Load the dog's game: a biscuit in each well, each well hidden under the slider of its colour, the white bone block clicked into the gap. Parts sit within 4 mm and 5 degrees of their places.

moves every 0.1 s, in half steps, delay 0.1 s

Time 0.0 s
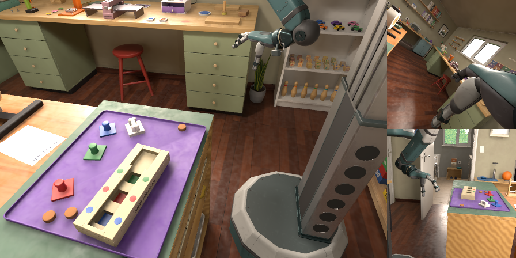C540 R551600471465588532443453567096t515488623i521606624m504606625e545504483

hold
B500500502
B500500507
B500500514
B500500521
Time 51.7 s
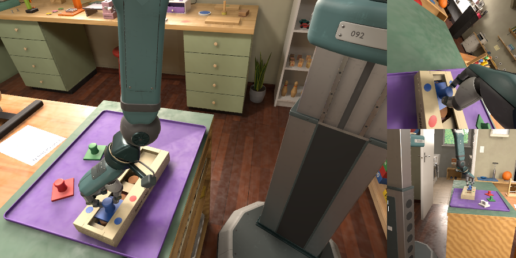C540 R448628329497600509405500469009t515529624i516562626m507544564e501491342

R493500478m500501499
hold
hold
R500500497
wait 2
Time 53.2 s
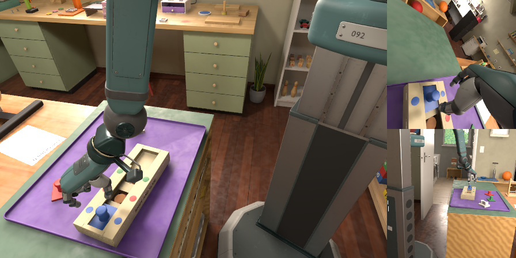C540 R437617334493599516407499464035t515512625i515581626m507544570e501484344

R406486565515494506500m500499504
R404502569515494506500
R404512566516492508500m500500502
R417536559515492506500
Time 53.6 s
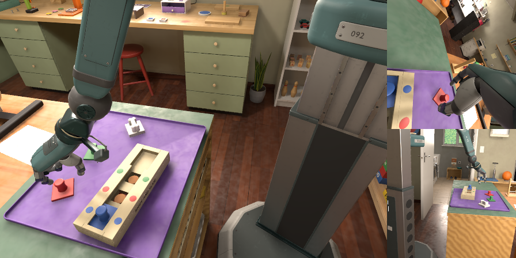C540 R419617347489596525408499460034t515513625i515581626m507544574e499493352

R432558550514492505500
R460564530509494506500
R486556511505496504500
R498532501
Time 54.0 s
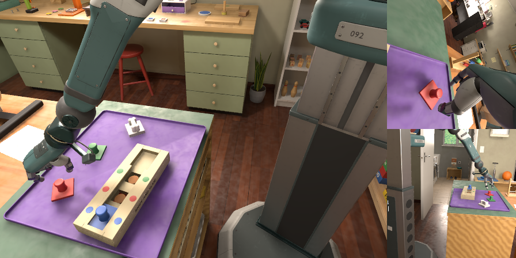C540 R409629354485594531410501456034t515513625i515581626m507544574e500512355

R502512499
hold
hold
R499512498501498502500t500506500i500494500
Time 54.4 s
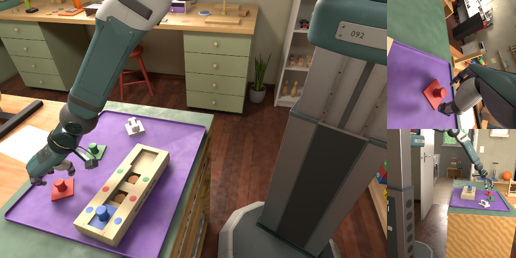C540 R409630354485594531410500456034t515513625i515581626m507544574e500513355

R499522498t500512500i500488500
R502526499t500512500i500488500
R502524499t500512499i500486499
Rt500511499i500493499
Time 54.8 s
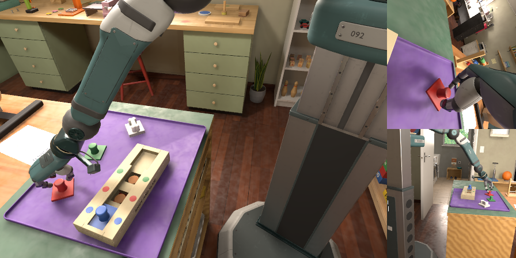C540 R410636353484594532411500455012t515527624i515565626m507544574e501519355

R500506500t500504500i500494500
Rt500499500i500498500
R500500500t501500499i501495499m500500498
Rt501502499m500500497
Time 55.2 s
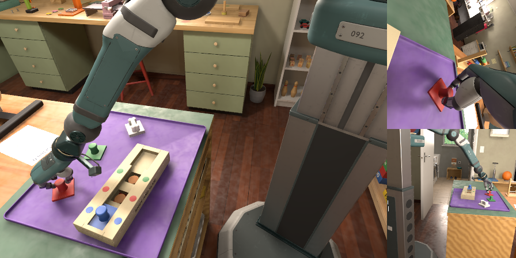C540 R410636353484594532411500455011t515527624i516563625m507544573e501520355

Rt501506499i501495499m500500497
Rt500506499i500496499m500500497
R498498501490512497500m500500497
R497498502480526493500t500504499i500495499
R496498505473536491500
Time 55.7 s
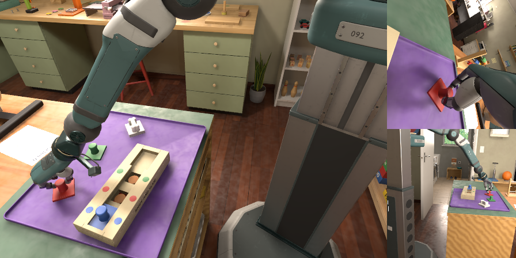C540 R409636353487595528408499460010t515528624i515563625m507544570e501521355

R498500507470540490500
R498500507470540493500
R498500504471540495500
R499500506470542498500
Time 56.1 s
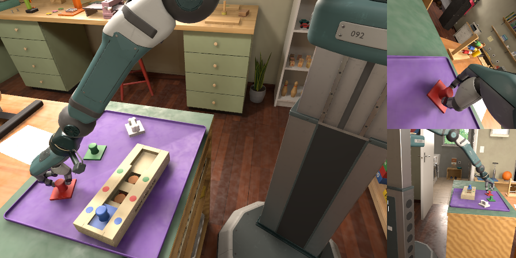C540 R409636354499600506400500492010t515528624i515562626m507544569e502522357

R499500506470542500500
R500500507470542503500
R502500506471540505500
R504500505472538506500
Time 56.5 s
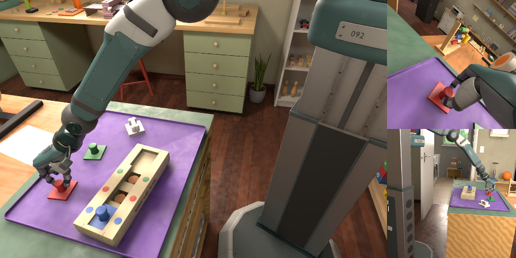C540 R409636354496599484403500522010t515528624i515562626m507544569e502521359

R504496505474532509500
R504476505485520507500
R508450504497506502500
R533434510504498502500
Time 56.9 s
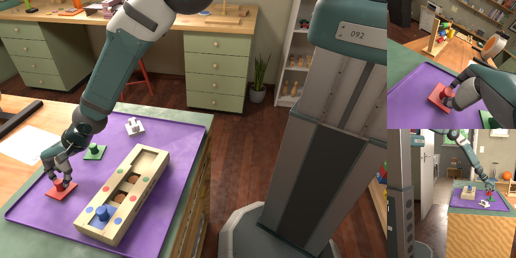C540 R410632355489596474407499537010t515528624i515562626m507544569e500513360

R565432519507496502500
R589450527508496504500
R603472532510496503500
R610490534508498501500
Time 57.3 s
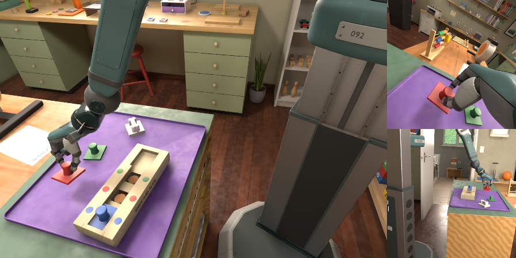C540 R427620360486597479406494535010t515528624i515562626m507544569e499492363

R611498533508500501500
R610502534508500501500
R607504534508500501500
R600506532508500501500
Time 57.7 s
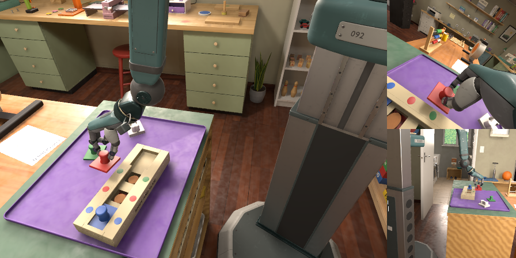C540 R450620368484598485407490534010t515528624i515562626m507544569e501485368

R589508527507502502500
R568512523507500502500
R547518515506498501500
R524514509
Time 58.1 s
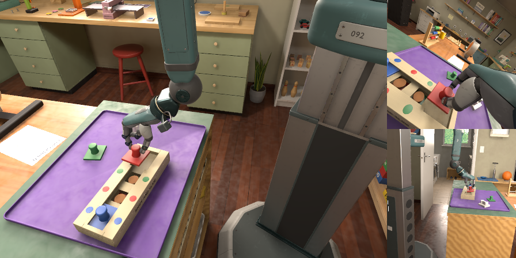C540 R465622373483598490407487534010t515528624i515562626m507544569e501487372

R508506504502500499500
hold
hold
R498506501501502504500
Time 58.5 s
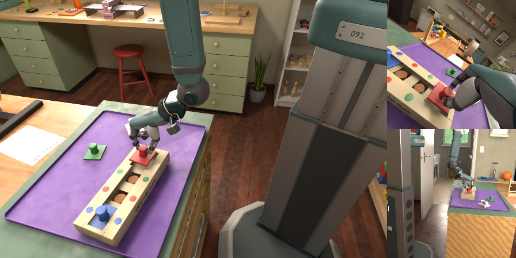C540 R466623373483598490407487534010t515528624i515562626m507544569e501487372

R500510503500502510500
R501512502
R503512500
R503508500
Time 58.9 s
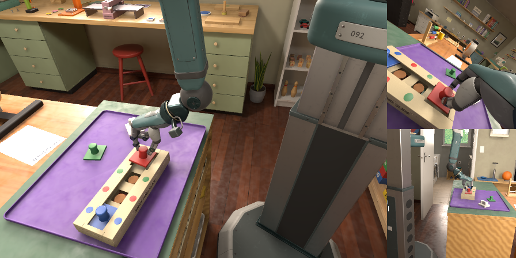C540 R466625373479597491408483535010t515528624i515562626m507544569e501491373

R504504499
R504502499499500498500
R504502499499500496500
R500502500498500491500
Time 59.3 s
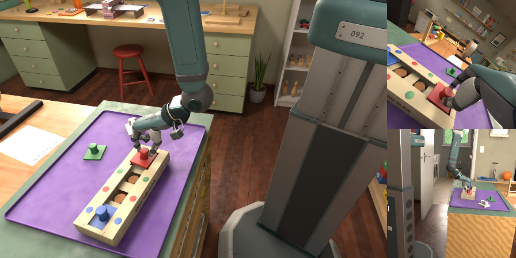C540 R466626373479597490408484535010t515528624i515562626m507544569e501492373

R497504502499500488500
R492506503499498486500
R491508502499498486500
R494510499
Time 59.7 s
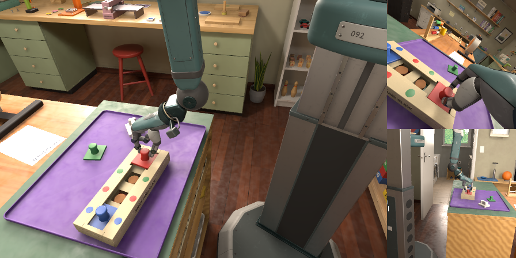C540 R466628374489599489406494534010t515528624i515562626m507544569e501490373

R496510498499500496500
R499508498
hold
hold
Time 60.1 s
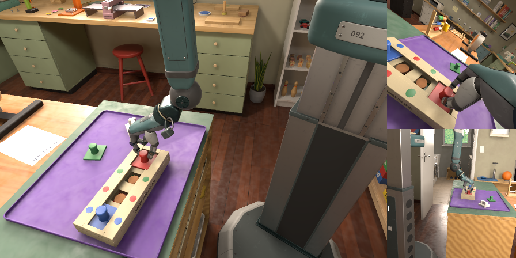C540 R465629373491599489406496534010t515528624i515562626m507544569e501490373

R494502482497500502500t501506499i501494498m500500499
R486502463492500503500t501509498i501491497m500500497
R477500444490500503500t501510498
R472500434488498504500m500500497
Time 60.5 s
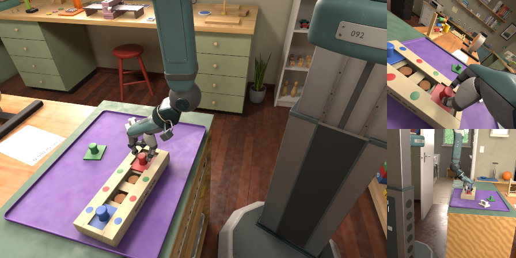C540 R463629368490598485406496534009t515528624i515562625m507544567e500491368

R471502429486498505500m500500497
R471502426486500505500
R472502428486500505500
R475500431486500505500t501509498m500501499
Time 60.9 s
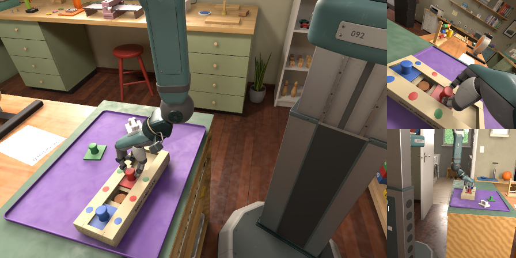C540 R457629353487596476406496534009t515529624i515562625m507544564e499493358

R479500446491500504500
R486500463492500503500
R493500480
hold
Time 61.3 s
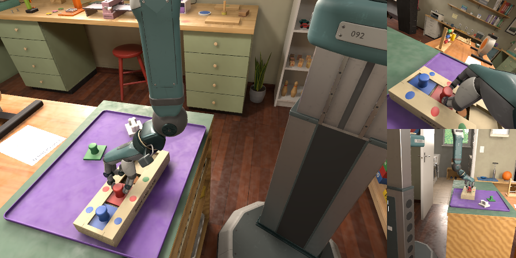C540 R453629343485594470406496534009t515529624i515562625m507545563e499494353

hold
Rt501507498i501493498
R500498497t500502500i500498500
Rt500499500i500501500
R499496498t500497500i500503500
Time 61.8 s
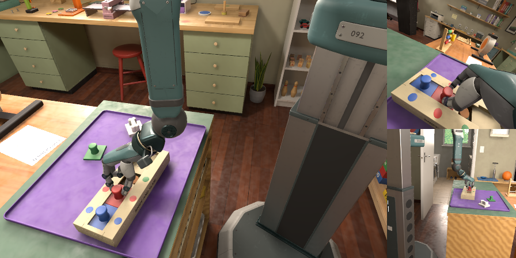C540 R453629343485594469406496534011t514528624i515563626m507545563e499494353

R499476498504494499500t501495500i500504500
R497454502510490500500t501483500i500518500m500498503
R485440519517486499500t501486500i500516500m499500506
R472444539522484499500t500491500m499500506
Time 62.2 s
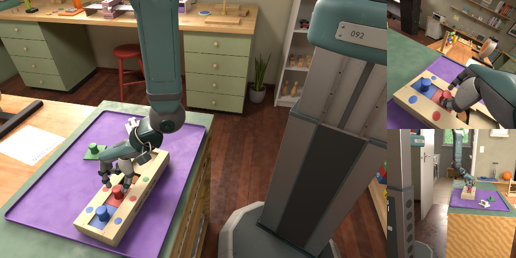C540 R453623343486595473405494529027t515517625i515574626m507544565e500486354

R455464560525486496500t500498500i500503500m500500506
R443486577526486495500m500499505
R437498586526486495500m500499504
R437500589526486495500
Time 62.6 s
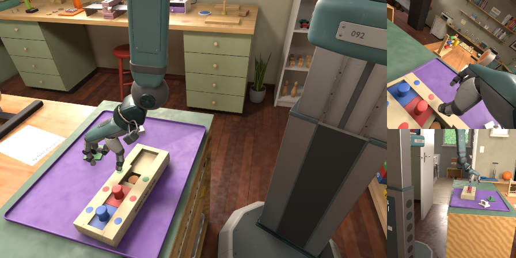C540 R443616357491599490402493518035t515512625i515581626m506544573e501483362

R439498587526484495500
R439498587526484495500
R439500587525484493500
R440504583524484495500
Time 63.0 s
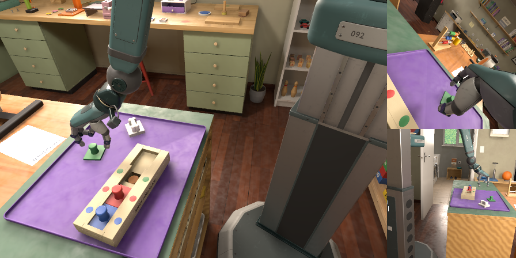C540 R428616378496599510400495503034t515512625i515581626m506543574e501488370

R454532565521482494500
R471562545519484495500
R487568520513488497500
R496554505507492500500
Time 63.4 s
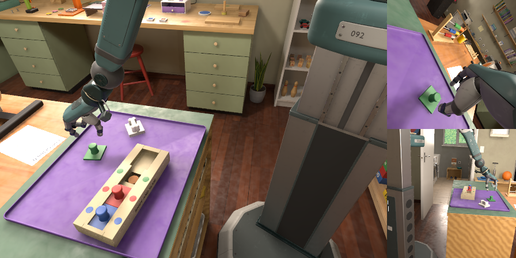C540 R421625389498598521400499492034t515512625i515581626m506543574e500502374

R500530500
hold
hold
hold
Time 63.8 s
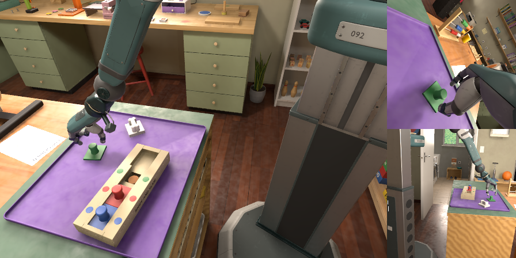C540 R421630389497597523401500489034t515512625i515581626m506543574e501507374

R502510499t500512500i500488500
R502520499
R500526500t500511500i500487500
R500524500t500511500i500488500
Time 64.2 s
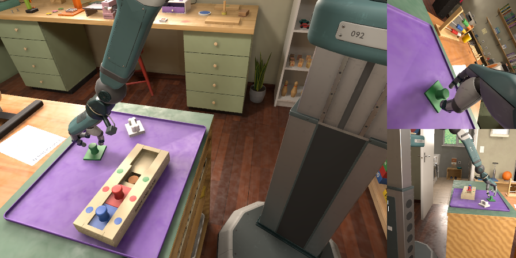C540 R421634389497597523401500490016t515524625i515568626m506543574e501510374

R500514500t500510500i500493500
Rt500501499i500496499
Rt501502499i501494498m500500499
Rm500500497
